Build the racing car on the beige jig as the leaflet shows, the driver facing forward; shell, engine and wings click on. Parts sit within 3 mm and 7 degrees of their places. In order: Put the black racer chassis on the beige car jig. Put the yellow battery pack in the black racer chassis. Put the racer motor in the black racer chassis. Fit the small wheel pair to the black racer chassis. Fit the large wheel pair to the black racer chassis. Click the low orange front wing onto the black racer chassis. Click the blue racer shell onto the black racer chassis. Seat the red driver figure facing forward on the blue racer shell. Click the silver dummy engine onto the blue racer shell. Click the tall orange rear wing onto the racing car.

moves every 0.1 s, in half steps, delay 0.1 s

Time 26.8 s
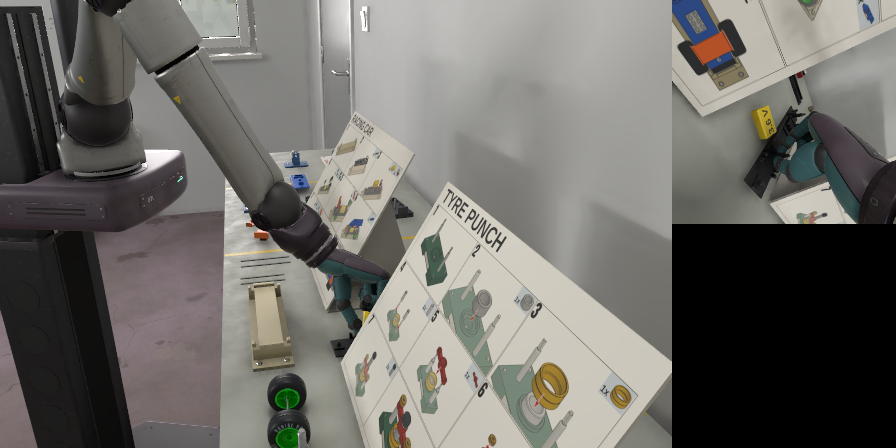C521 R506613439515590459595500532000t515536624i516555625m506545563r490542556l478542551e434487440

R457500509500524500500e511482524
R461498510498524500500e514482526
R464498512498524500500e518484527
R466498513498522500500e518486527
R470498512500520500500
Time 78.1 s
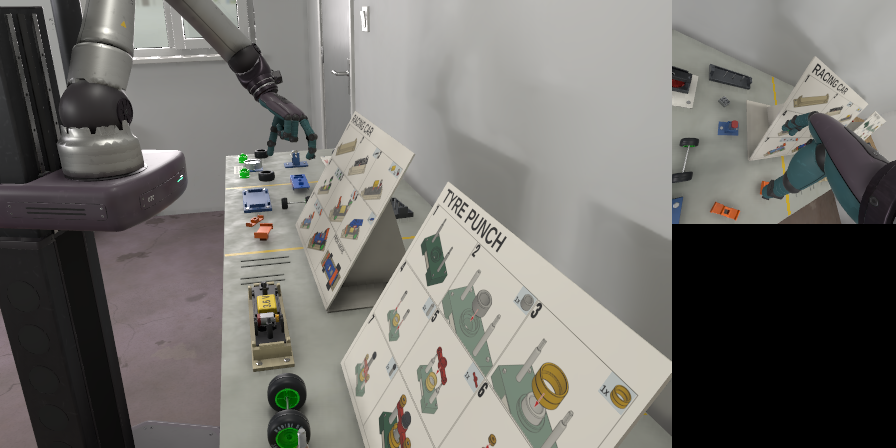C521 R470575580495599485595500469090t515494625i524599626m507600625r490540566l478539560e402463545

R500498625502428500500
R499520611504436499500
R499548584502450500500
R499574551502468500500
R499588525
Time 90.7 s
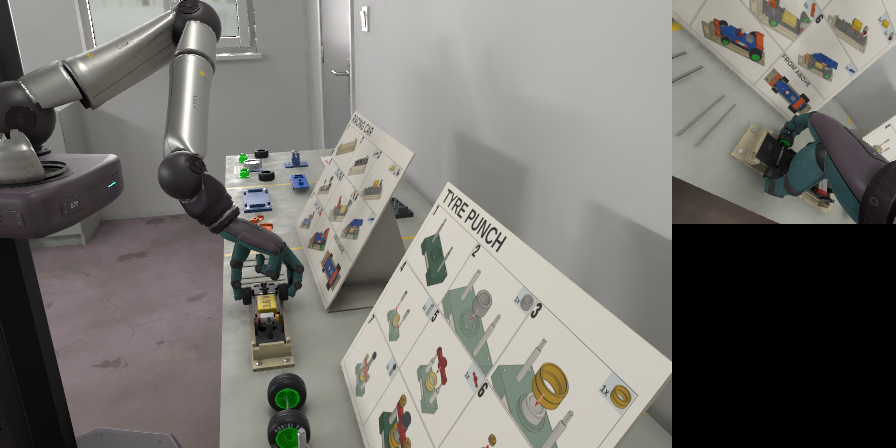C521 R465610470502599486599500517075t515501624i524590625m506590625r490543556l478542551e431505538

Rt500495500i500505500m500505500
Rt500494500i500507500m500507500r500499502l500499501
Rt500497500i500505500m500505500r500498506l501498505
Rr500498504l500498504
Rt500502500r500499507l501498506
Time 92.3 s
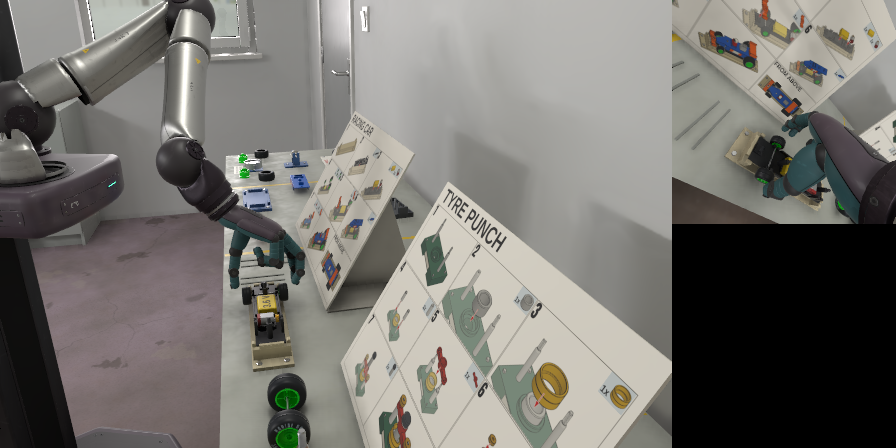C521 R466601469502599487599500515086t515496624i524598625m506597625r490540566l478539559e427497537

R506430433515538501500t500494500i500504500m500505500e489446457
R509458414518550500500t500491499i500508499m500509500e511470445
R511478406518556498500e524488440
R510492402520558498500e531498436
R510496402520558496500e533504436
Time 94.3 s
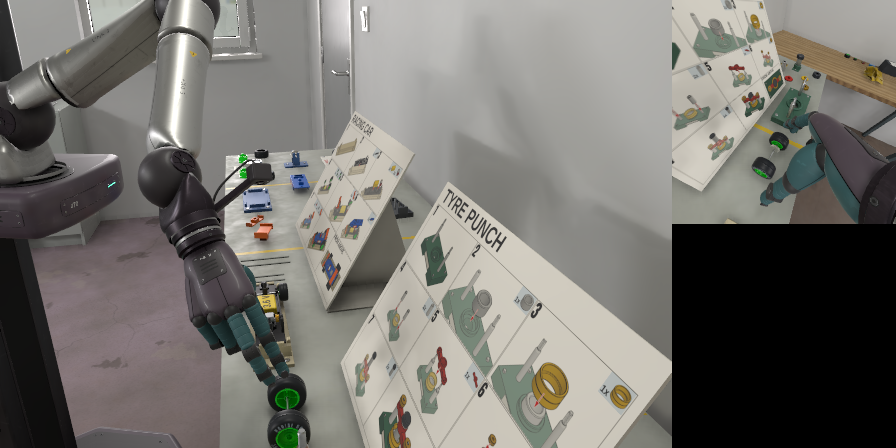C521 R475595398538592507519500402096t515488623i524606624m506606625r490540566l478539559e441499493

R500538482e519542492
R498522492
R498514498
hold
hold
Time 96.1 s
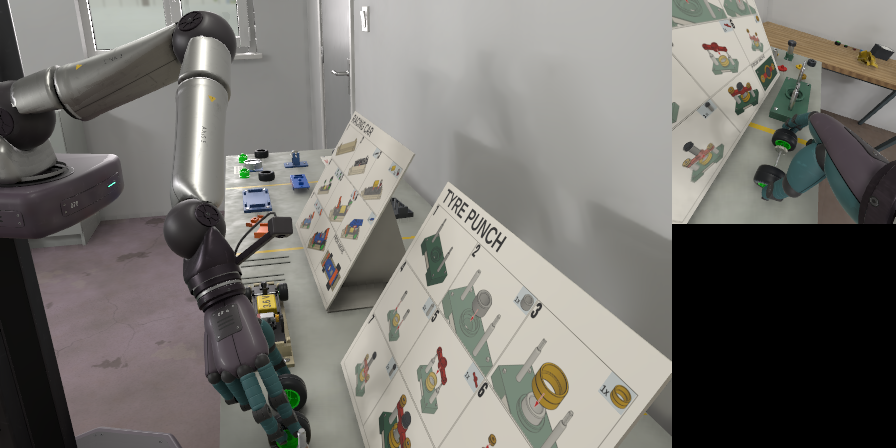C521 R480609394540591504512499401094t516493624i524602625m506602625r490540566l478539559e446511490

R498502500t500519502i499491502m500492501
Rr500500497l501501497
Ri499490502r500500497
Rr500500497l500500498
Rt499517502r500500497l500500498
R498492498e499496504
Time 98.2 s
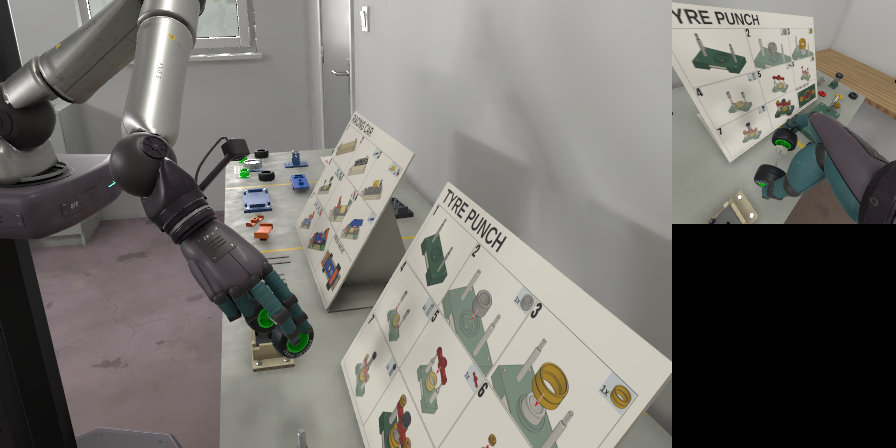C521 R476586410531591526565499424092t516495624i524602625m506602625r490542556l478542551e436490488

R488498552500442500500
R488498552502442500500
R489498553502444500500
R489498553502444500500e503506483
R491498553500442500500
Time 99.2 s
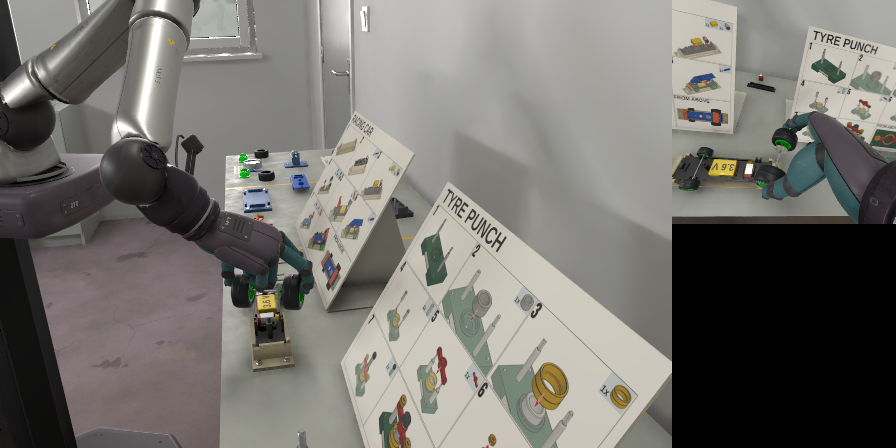C521 R471586433503591541600500495092t516495624i523602625m506601625r490543556l478542551e436491481

R492540540500458500500
R493548526500474500500
R496540511
R497526505502496500500
hold
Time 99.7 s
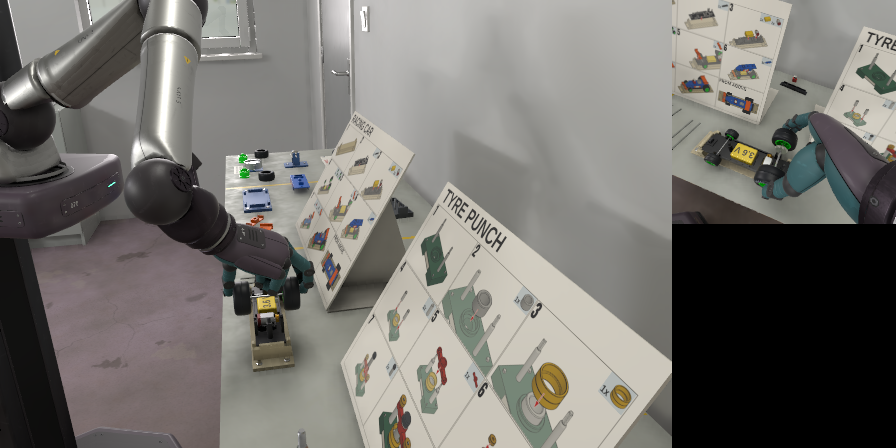C521 R470594439493591540598500517092t516495624i523602625m506601625r490543556l478542551e438496480

hold
hold
hold
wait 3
Rt500518502i500490503
hold
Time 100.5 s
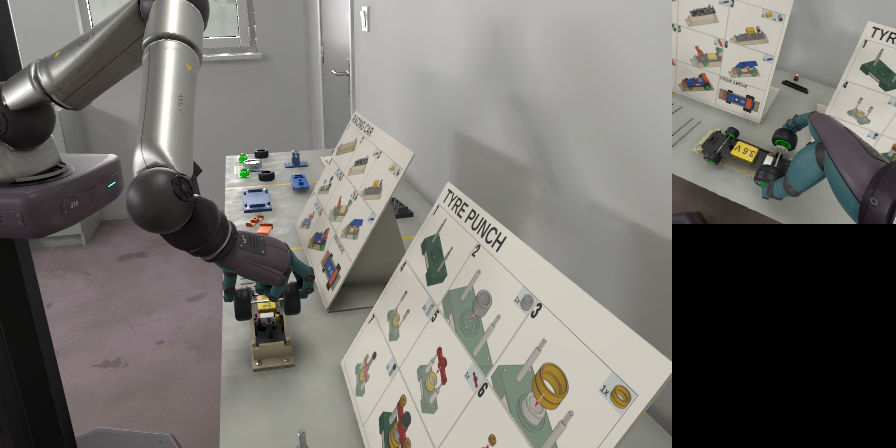C521 R470595439493591541598499518092t516495624i524602625m506601625r490543556l478542551e438497479

hold
R500502498502500498500
R500504498t500517502i498488502
R498508498
R498508500
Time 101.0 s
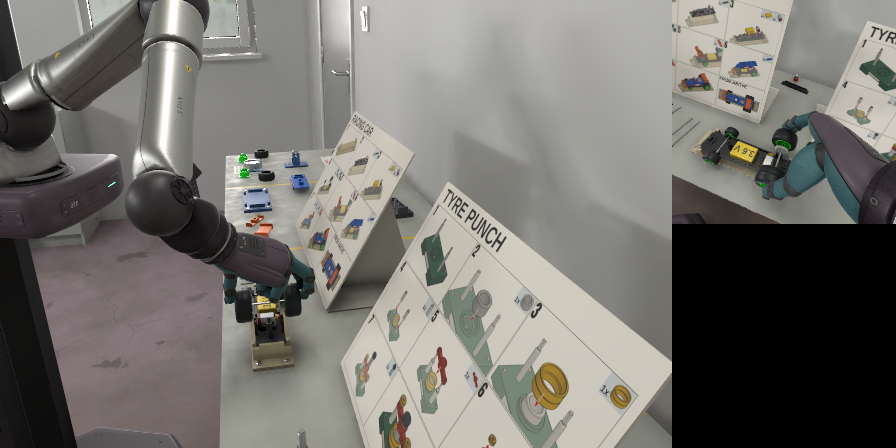C521 R470596439494591541598498518092t515495624i524602625m506602625r490543556l478542551e439497478

R498510500
R498512500
R498512498t502518502
R498512498
R498512498
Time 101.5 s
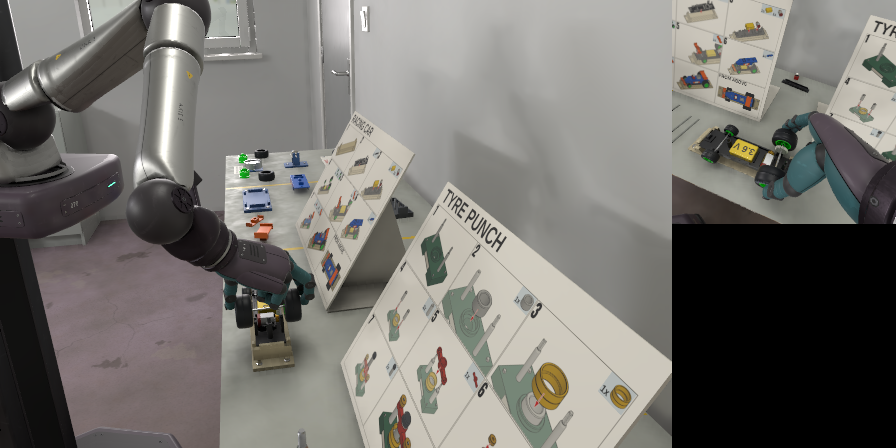C521 R470598439494591541598498518092t515494624i524602625m506601625r490543556l478542551e439499477

R498512500
R498512500
R498512500e506514501
R498512500
R498512500
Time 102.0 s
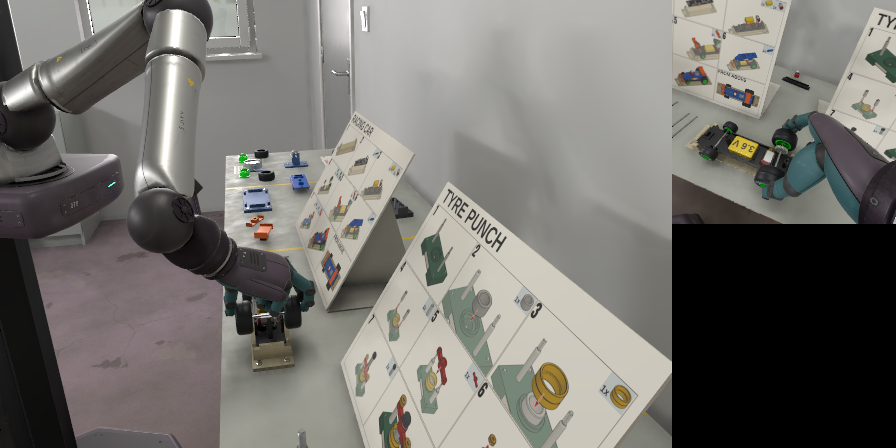C521 R470601439494591541598498518092t515494624i524602625m506601625r490543556l478542551e440501477

R498512500
R498514500
R498514500
R500512500
R500512500
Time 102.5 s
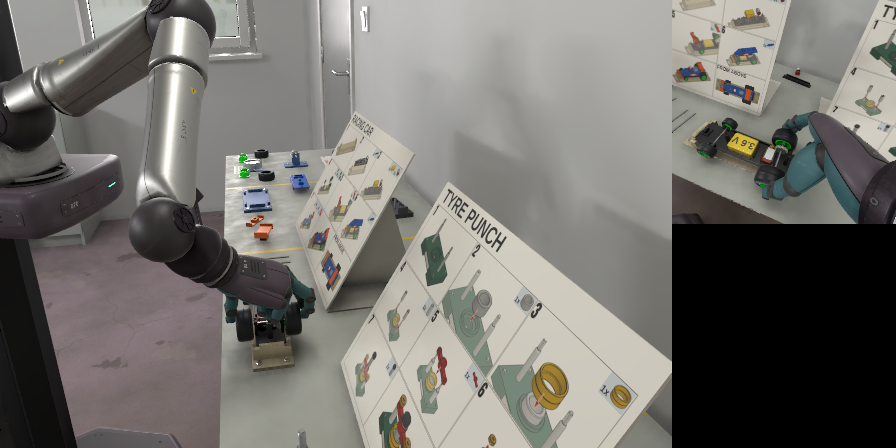C521 R470604439494591541598499518092t515494624i524602625m506601625r490543556l478542551e441503476

R498510500
hold
hold
R498500500t501514502i499491502m500495500
Rt500505501i500497501m500498500
R498498498t500499500i500501500m500501500
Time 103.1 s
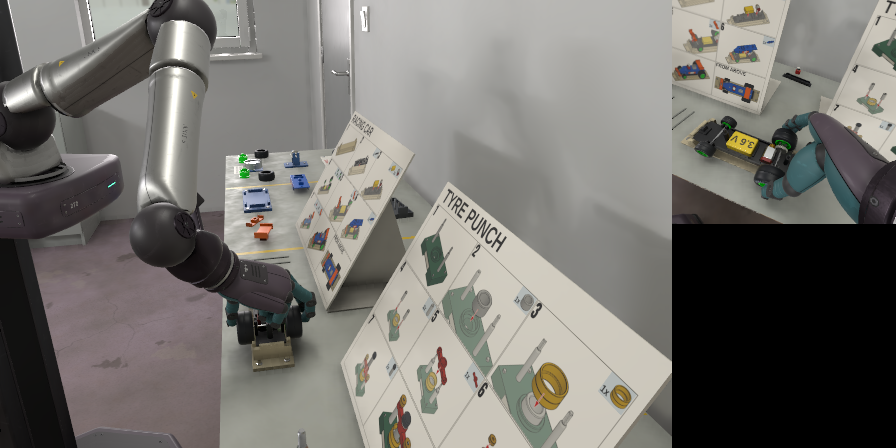C521 R470605439494591541598498518093t516494624i524602625m506602625r490543556l478542551e441504476

Rt500497500i500503500m500503500
Rt500496499i500504499m500505500
R498498500t499494498r500500503l500499501
Rt499496499i499501500m500502500r500498506l501498505
Rr500499504l500499504
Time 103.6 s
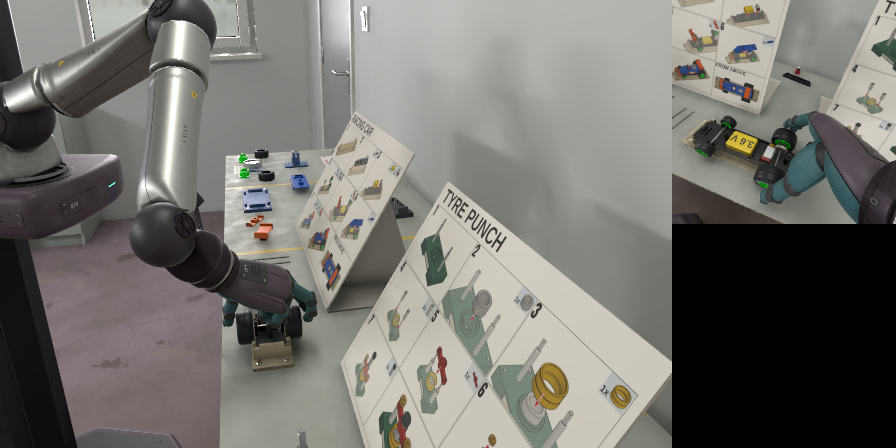C521 R470605438494591541598498518096t516487622i524607624m506607625r490543559l478541552e441504476

Ri500499500r500498505l501498504
Rt500501500r500499504l501499504
Rr500498503l501499504
Rr500500502
Ri500502499r500500502
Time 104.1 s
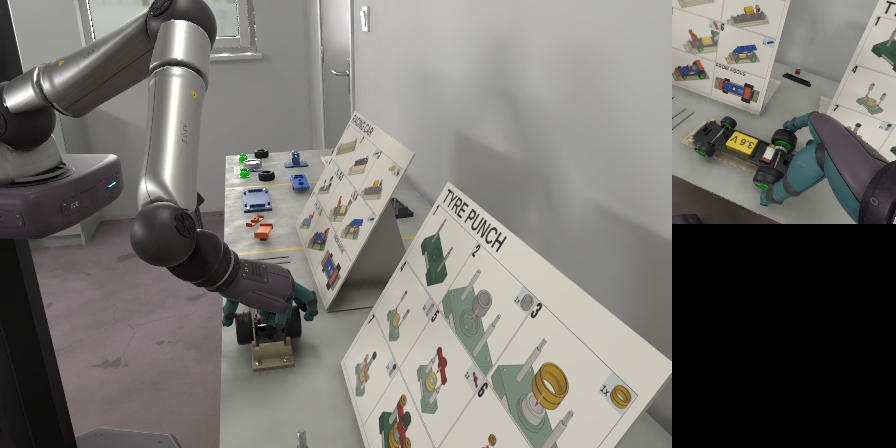C521 R470605439494591541598498518096t515488623i524604625m506607625r490540565l479539559e441504476

Ri500503499
hold
hold
hold
Ri499500500
hold
hold
hold
Ri501500500
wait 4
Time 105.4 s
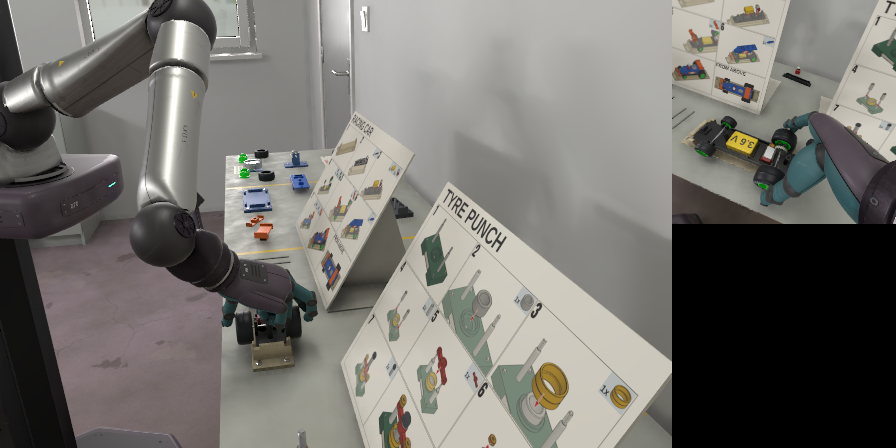C521 R470605439494591541598498518096t515488623i524606624m506607625r490540566l479539559e441504476

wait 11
R498496500
R498484500
R498472500
R498464500
R498464500
R498474500
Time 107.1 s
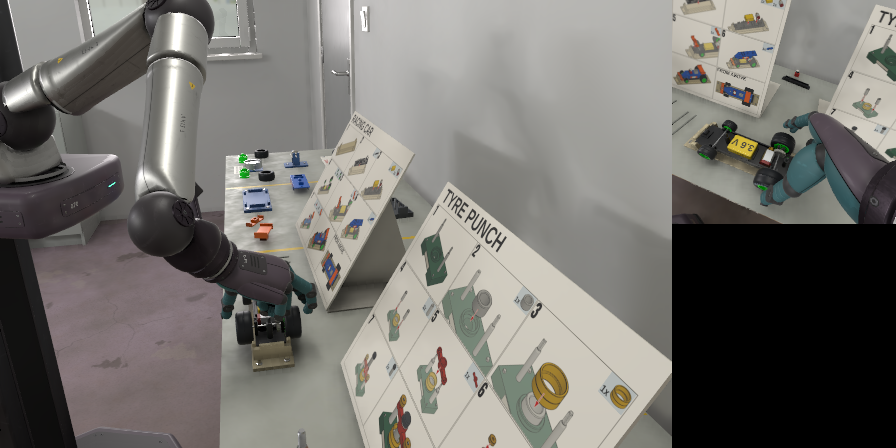C521 R470600439494591541598498518096t515488623i524606624m506607625r490540566l479539559e440500477

hold
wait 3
R498498500
Ri499500500m500498500
Ri497500500m499480499
Ri494500500m498456486
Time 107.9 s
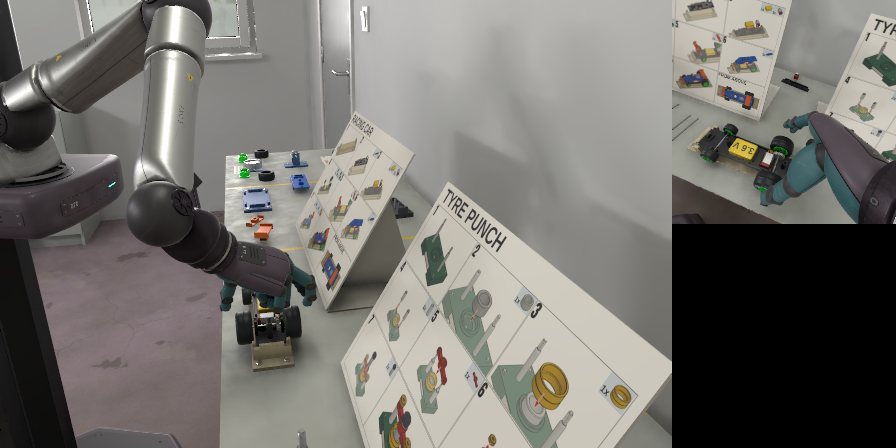C521 R470598439494591541598498518096t515488623i523606624m506601625r490540566l479539559e439499478

Ri493500499m499444463
Ri494500499m501458456
Rm501481468
Rm501495486
Rm501499494
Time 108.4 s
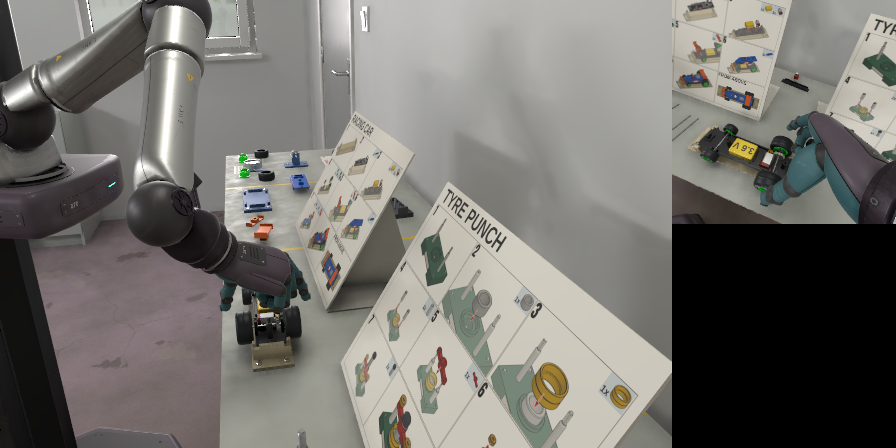C521 R470598439494591541598498518072t515488622i515606623m506543579r490540566l479539559e439499478

Rm500500495
hold
R498488500t500512502i500488502m500500498
R499470504
R495456524498496498500i500490501
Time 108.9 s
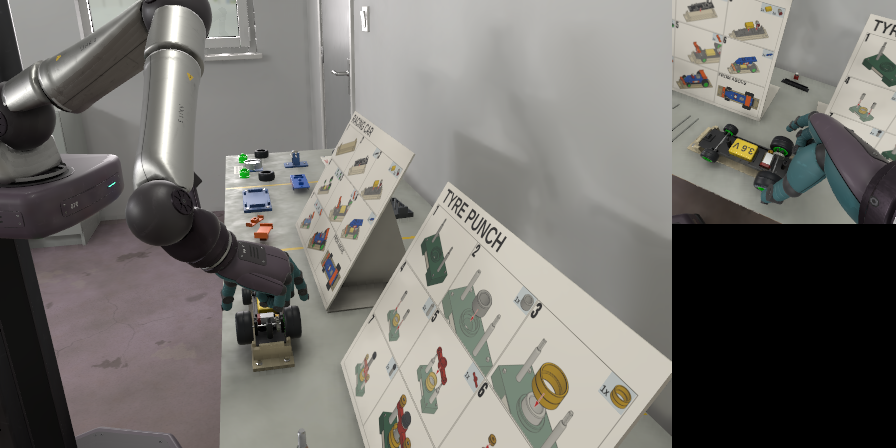C521 R470597439494591541598498518059t515496624i515596625m506543574r490540566l479539559e439498478

R490450557494490499500t500506500i500494500
R485458595491482498500t500503500e481448584
R481472623489476498500t500508501i500492501m500500499r500500499l500500499e478450601
R478486639489470498500t500502500i500499500m500501500r500499500l500500501
R476494646489468496500m500500501
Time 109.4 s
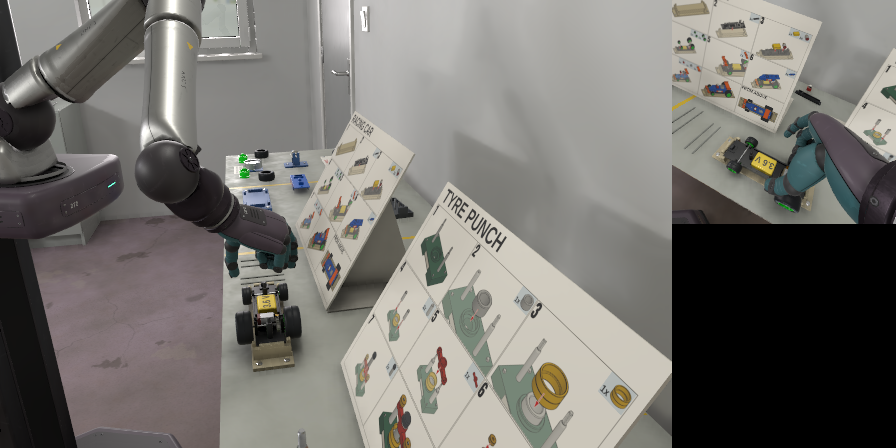C521 R467590456491593535596498529045t515505625i515587626m506543574r490540566l479539559e435488494

R474496647489468496500i500503500m500500501r500500501l500500501
R474498647489470496500
R474498647489470496500e445460599
R474498649489470494500e439462597
R474498649489468494500e433464592
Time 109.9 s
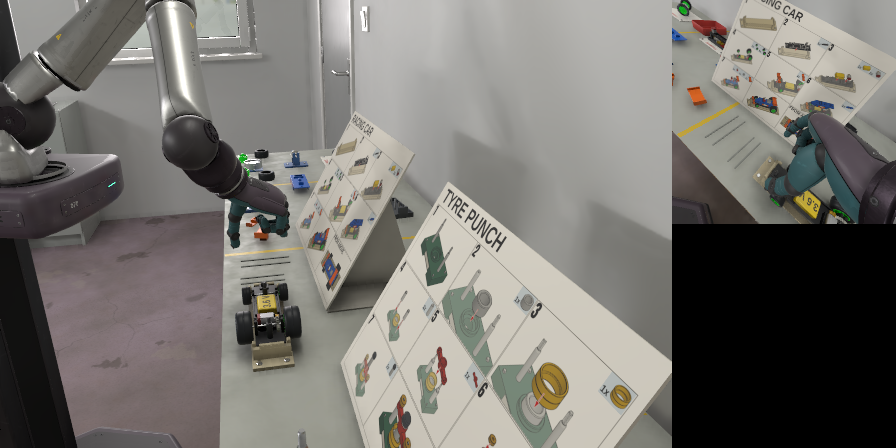C521 R462590486487596525587499549049t515503624i515590626m506543575r490540566l479539560e425479514

R474498647488468492500e428464583
R474498647490468492500e424466575
R472498647490470492500e420470568
R472498647490470492500e419472562
R471498645490470492500e420476556
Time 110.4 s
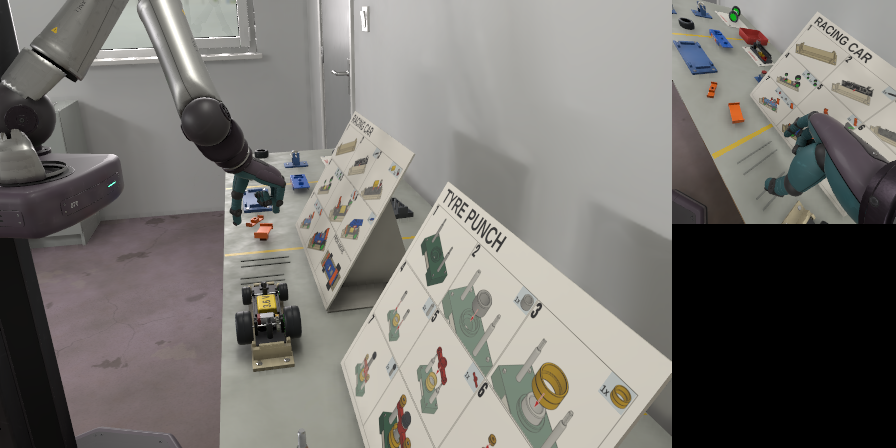C521 R457590516488598514574499567049t515503624i515590626m506543575r490540566l479539560e409472530

R471498645492468491500e422480549
R472498647492468489500e426486544
R472498647492470489500e429488540
R472498647494470489500e435492538
R471498645494470489500e440498537
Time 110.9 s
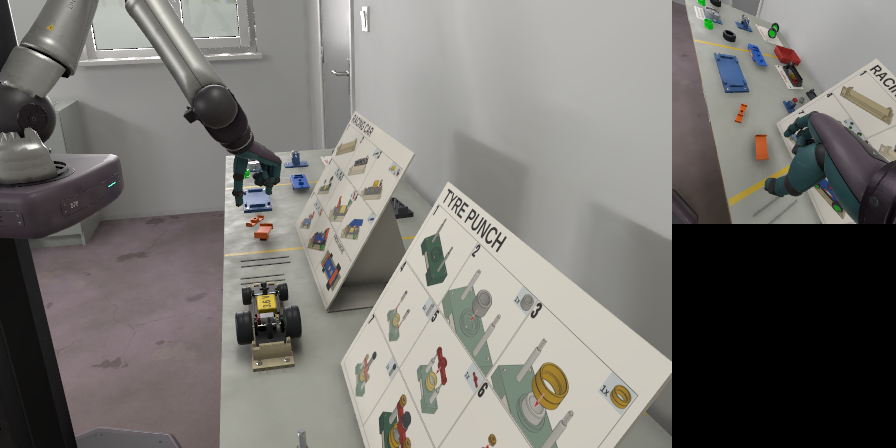C521 R452590546492600506557500582049t515503624i515590626m506543575r490540566l479539560e394469539

R471498645494470489500e447504538
R474510638494472489500e458512542
R477528623496474491500e475528548
R481550594498480492500e497542554
R486568560499486494500e514552554
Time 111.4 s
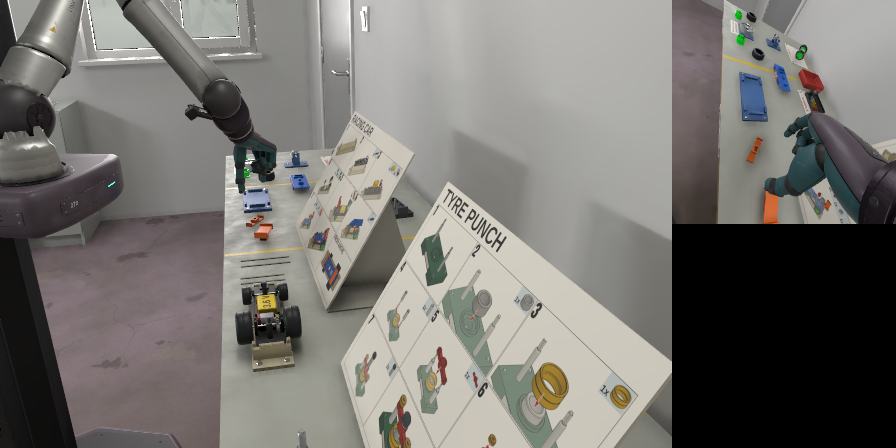C521 R447593572498600501541500591049t515503624i515590626m506543575r490540566l479539560e386472548

R492568530e521552549
R496556511
R498534502
R498518500
R498508498
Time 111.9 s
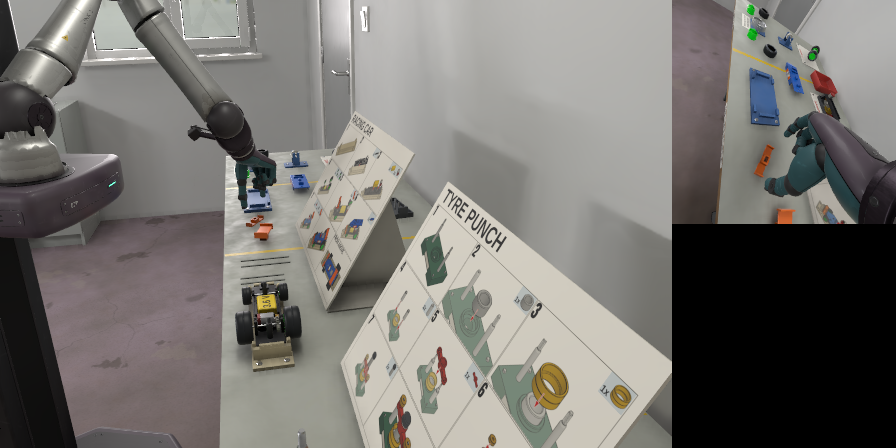C521 R447604577500600500538500593049t515503624i515590626m506543575r490540566l479539560e389480555

hold
hold
hold
R498512498
R498528500
R498546500
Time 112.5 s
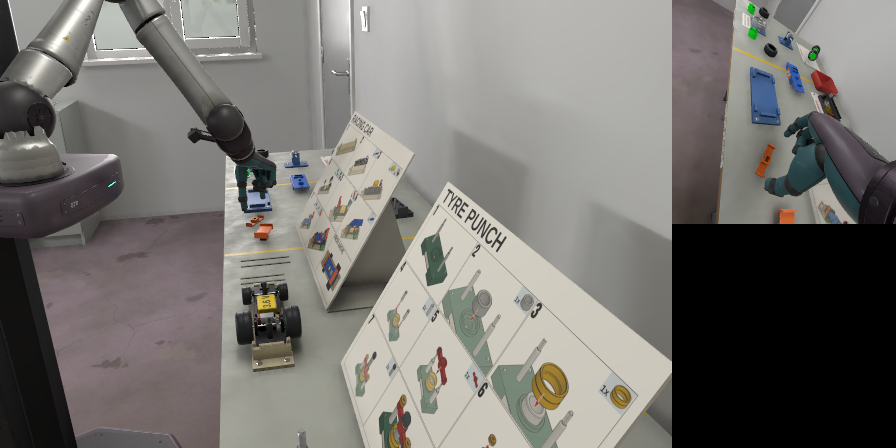C521 R446605576500600500538500593049t515503624i515590626m506543575r490540566l479539560e390482556

R498554500t500505500i500496500
R498552498
R498542498t500505500i500496500
R500526498t500505500i500496500
Ri500496500
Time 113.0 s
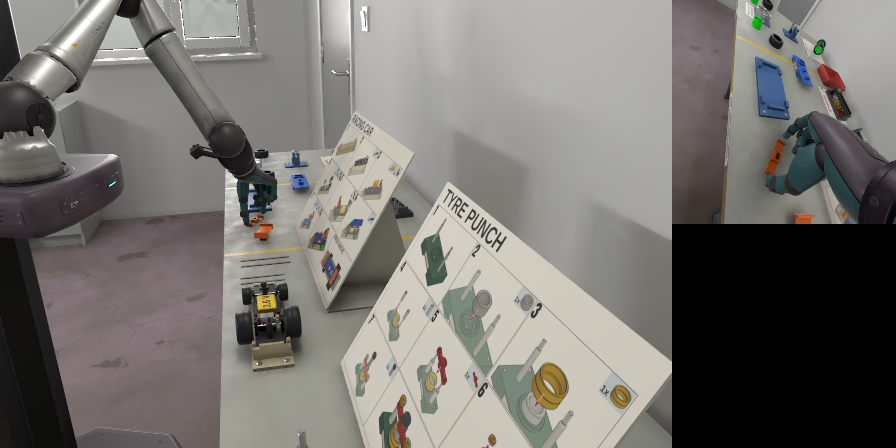C521 R446615577500600500538500593042t515508624i515586626m506543575r490540566l479539560e394489560

Rt500504500i500496500
Rt500504500i500495500
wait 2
Rt500504500i500495500
hold
Rt500501500i500499500
Rt500507500i501493500m500500498r500500498l500500499
Rt500514499i501486499m500500497r500500497l501500497
Rt501518498i502482498m500500497
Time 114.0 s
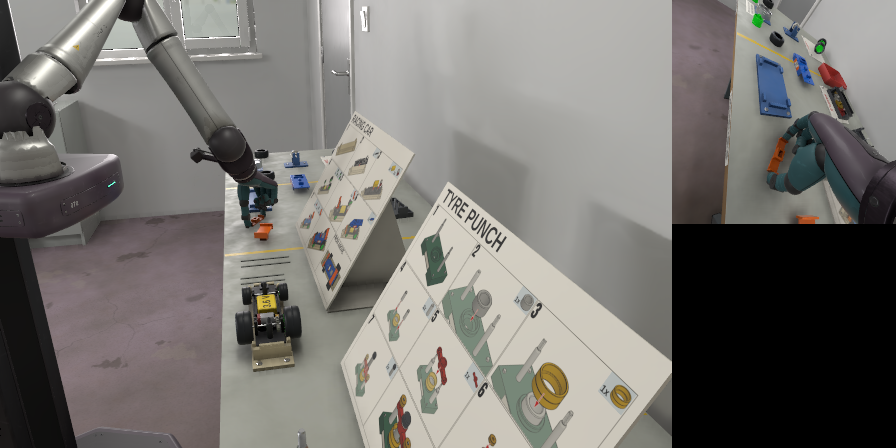C521 R447616577500600500538500593036t515512624i515582626m506544573r490540565l479539559e395490560

Rm500500497r500500497l501501497
Rt501519497i502482497m500500497r500500497l501500497
Rm500500497r500500497
Rm500500497r500500497l500500498
hold
Rt501518498m500500497r500500497l500500498
hold
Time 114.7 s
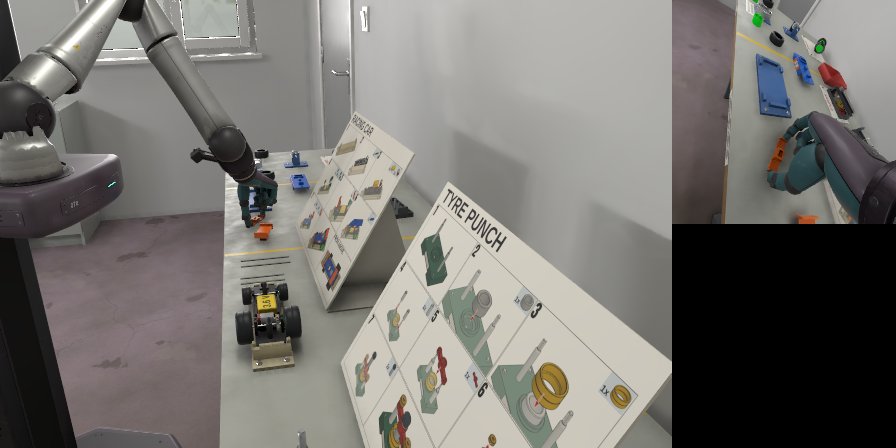C521 R447616577500600500538500593035t515513624i515581625m506544567r491540559l479539554e395490560

Ri501482498m500500497r500501498l500501498
hold
hold
R498482498m500501498r499501499l500501499e489490498
R498460498e481470488
R498424498e467442468
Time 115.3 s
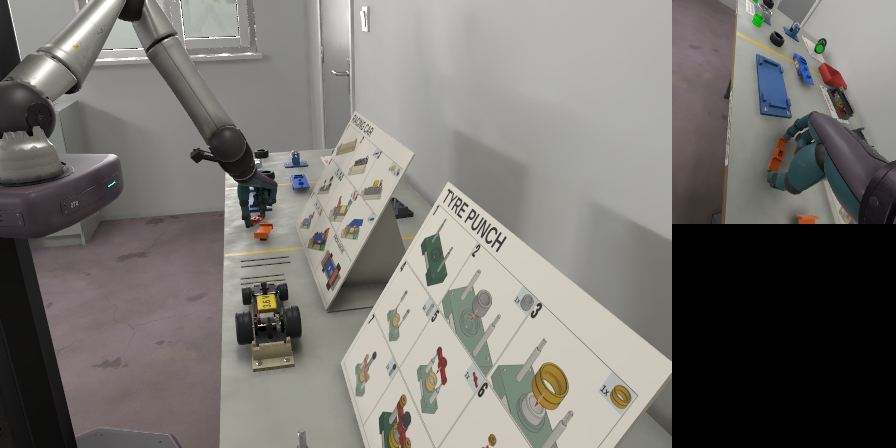C521 R447615577500600500538500593035t515513624i515581625m506544563r490541557l478541552e393488560

R499394494r500502499l500501499e458418447
R501378477500506500500e455406430
R507380454500512500500e455408422
R511410418500524500500e471428429
R516446384500532500500e488452441
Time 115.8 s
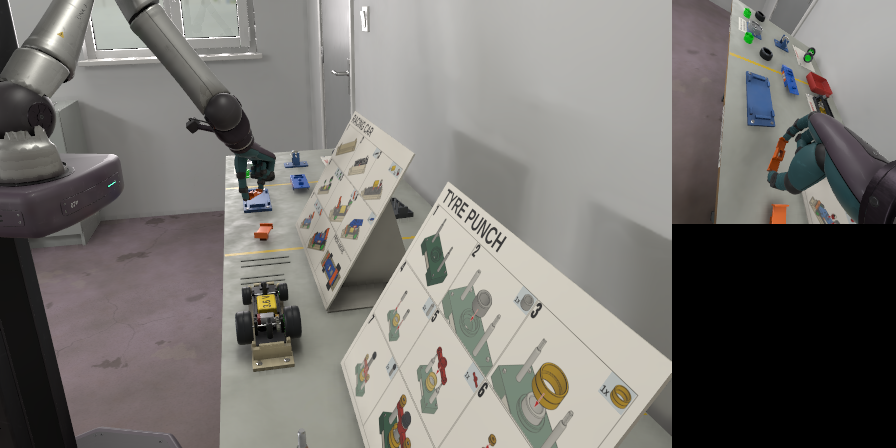C521 R447594573500600500541500591035t515513624i515581625m506545563r490543556l478542550e385471547

R520476363500538500500e507470456
R522492354500542500500e520484467
R524496352500542500500e527490472
R522498352498542500500e533496475
R522498352498542500500e538500476
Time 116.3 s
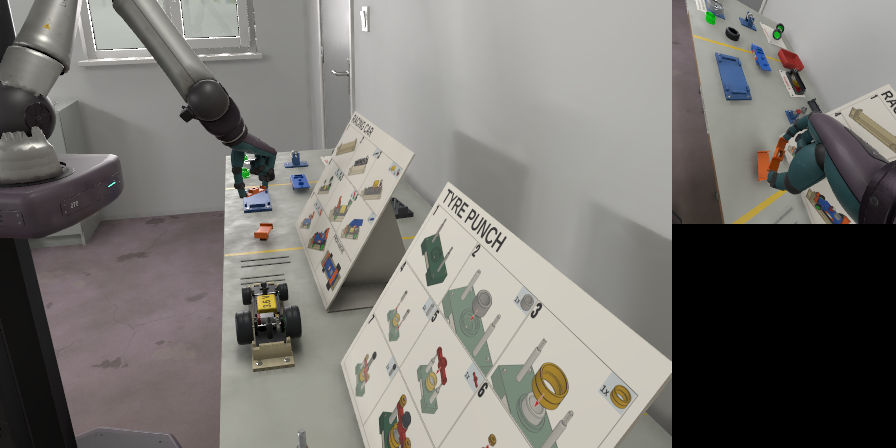C521 R452589545500600501564499576035t515513624i515581625m506545563r490543556l478542550e389467539

R522500352498542500500e542504477
R522500350500544500500e548508476
R522500350500544500500e554510474
R522500350500544500500e557514472
R522498352500542500500e561516469
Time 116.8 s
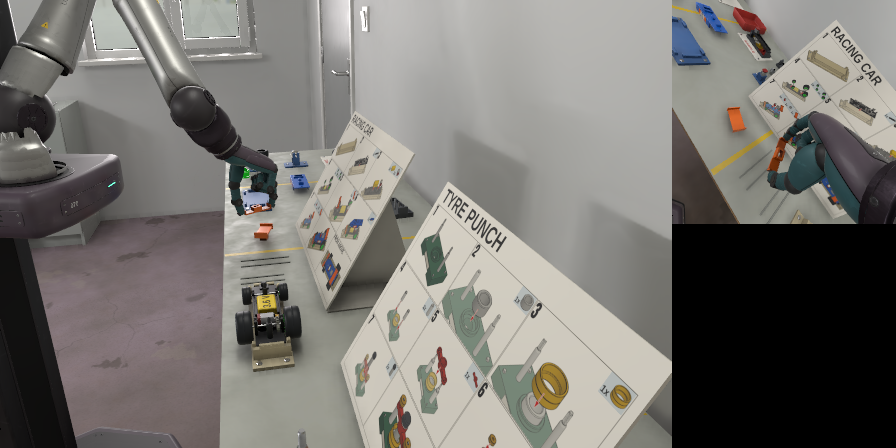C521 R457589516500600501584500554035t515513624i515581625m506545563r490543556l478542550e399468534

R522498352500542500500e562520466
R522500352498542500500
R522514361498540500500
R518530374498536500500
R513554405500526500500
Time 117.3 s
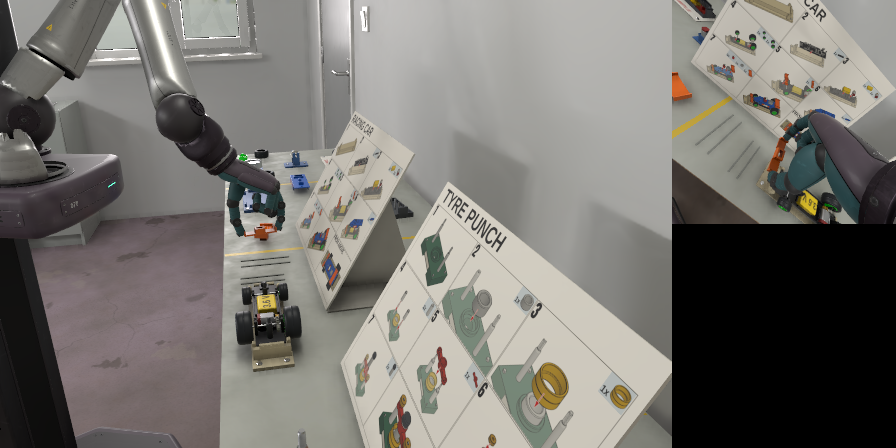C521 R462590486500600500596500527035t515513624i515581625m506545563r490543556l478542550e413474526

R507572437500518498500e587574484
R502574469e573574495
R499562486e555562501
R497540496
R497520496
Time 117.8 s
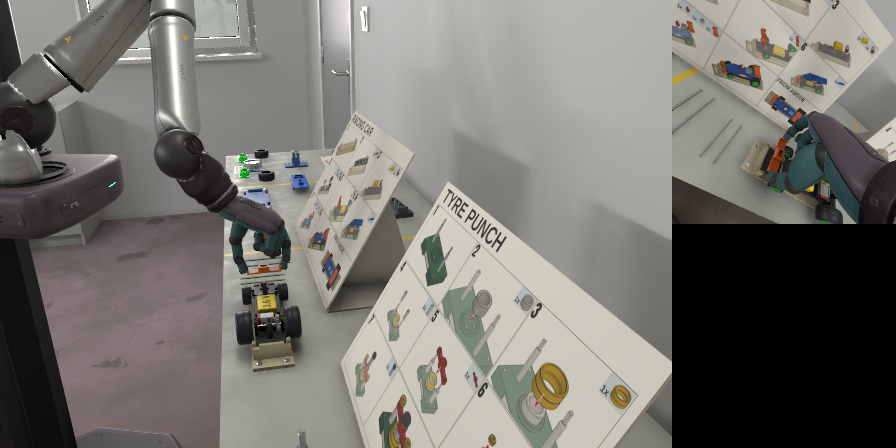C521 R464603476500600500599500517035t515513624i515581625m506545563r490543556l478542550e427486524

R498506498500500500500
hold
hold
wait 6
R498500498502500500500
R498502498504498501500
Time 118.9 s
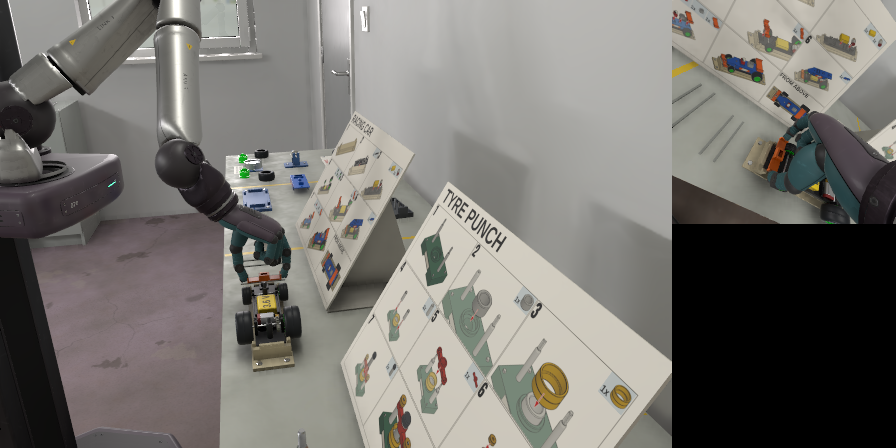C521 R464605476500600500599500517035t515513624i515581625m506545563r490543556l478542550e428487524

R497506496506498501500
R497508496
R497510496
R498510498
R498510500
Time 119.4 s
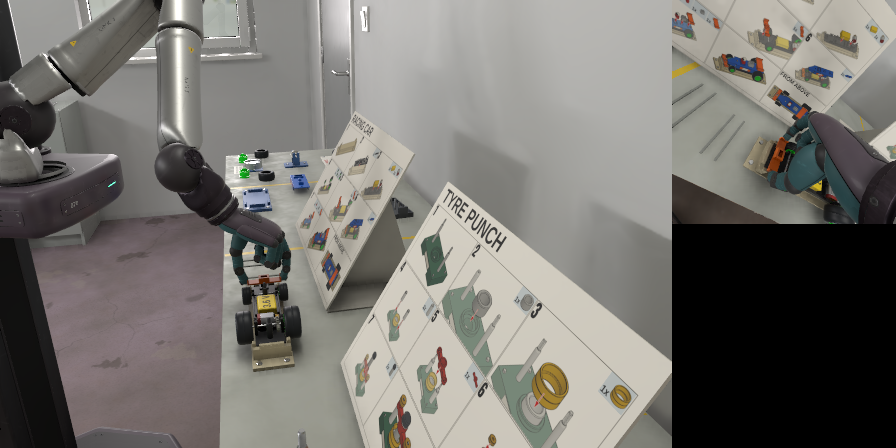C521 R464607476500600503598500518035t515513624i515581625m506545563r490543556l478542550e430489522

R498510498
R500512498
R500512498
R498510498
hold
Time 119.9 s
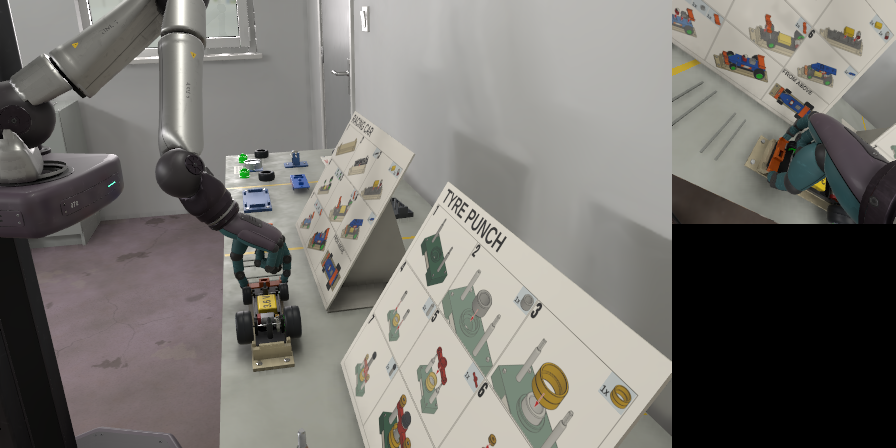C521 R464608476500600503598500518035t515513624i515581625m506545563r490543556l478542550e431490522

R498508498
hold
hold
hold
hold
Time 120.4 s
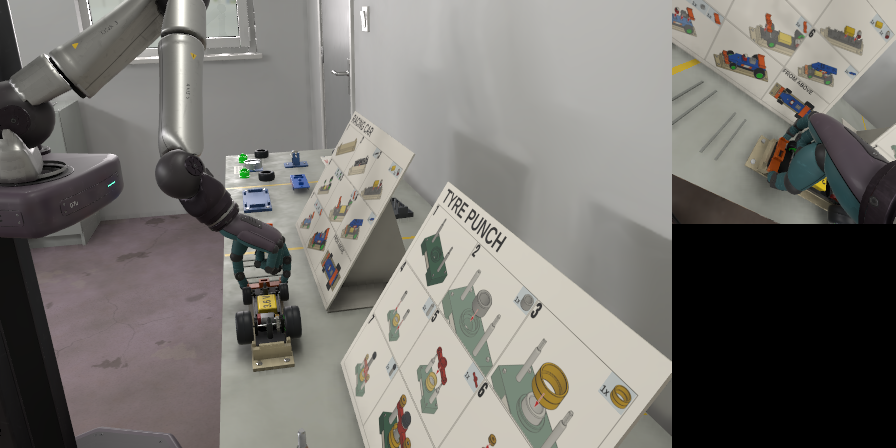C521 R464609476500600503598500518035t515513624i515581625m506545563r490543556l478542550e431490522

hold
hold
hold
hold
hold
